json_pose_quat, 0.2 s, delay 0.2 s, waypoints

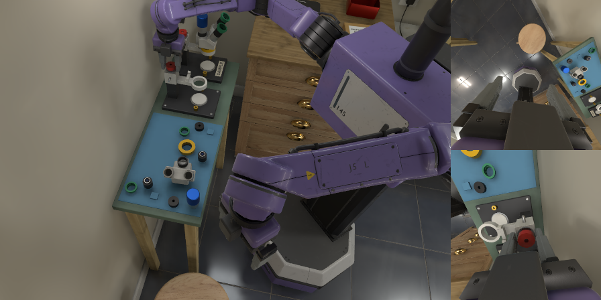R 381 -583 167, 0 1 -100, 73 -68 0, 41. L 576 113 405, 0 0 -100, 0 -100 0, 94. Camera 749 259 1012, -34 -44 -83, -85 53 6
{"right": {"position": [0.381, -0.583, 0.167], "rotation": [0.002, -0.916, -0.400, -0.003], "gripper": 0.041}, "left": {"position": [0.576, 0.113, 0.405], "rotation": [0.000, -1.000, 0.000, 0.000], "gripper": 0.094}}

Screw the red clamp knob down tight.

{"right": {"position": [0.381, -0.582, 0.167], "rotation": [0.003, -0.808, -0.589, -0.002], "gripper": 0.024}, "left": {"rotation": [0.000, -1.000, -0.007, 0.000]}}
